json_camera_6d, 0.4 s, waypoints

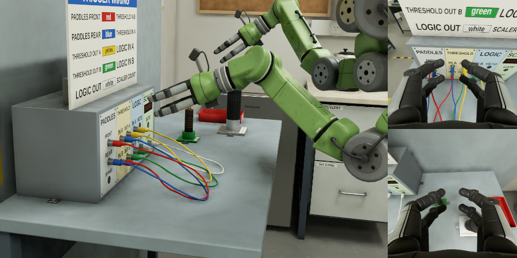R 95 -251 1628, -79 54 30, 21 -22 95, 26, tips 18 -21 147, 18 21 147, -18 21 146, -18 -21 147. L -81 -60 1139, -91 32 26, 20 -22 95, 32, tips 18 24 147, 18 -23 147, -18 -23 147, -18 23 147. Base. Camera 1300, 3 -97 -23
{"right": {"position": [0.095, -0.251, 1.628], "rotation": [-0.579, -0.813, -0.059, 0.213, -0.221, 0.952], "gripper": 0.026, "thumb": [0.018, -0.021, 0.147], "index": [0.018, 0.021, 0.147], "middle": [-0.018, 0.021, 0.146], "ring": [-0.018, -0.021, 0.147]}, "left": {"position": [-0.081, -0.060, 1.139], "rotation": [-0.361, -0.921, -0.143, 0.195, -0.224, 0.955], "gripper": 0.032, "thumb": [0.018, 0.024, 0.147], "index": [0.018, -0.023, 0.147], "middle": [-0.018, -0.023, 0.147], "ring": [-0.018, 0.023, 0.147]}, "base": [0.000, 0.000, 0.000]}

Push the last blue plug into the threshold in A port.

{"right": {"position": [0.094, -0.251, 1.628], "rotation": [-0.580, -0.813, -0.059, 0.213, -0.221, 0.952], "gripper": 0.026, "thumb": [0.018, -0.021, 0.147], "index": [0.018, 0.020, 0.147], "middle": [-0.018, 0.021, 0.146], "ring": [-0.018, -0.021, 0.147]}, "left": {"position": [-0.041, -0.109, 1.119], "rotation": [-0.544, -0.836, -0.076, 0.206, -0.221, 0.953], "gripper": 0.050, "thumb": [0.018, 0.033, 0.147], "index": [0.018, -0.033, 0.147], "middle": [-0.018, -0.033, 0.147], "ring": [-0.018, 0.033, 0.147]}, "base": [0.000, 0.000, 0.000]}
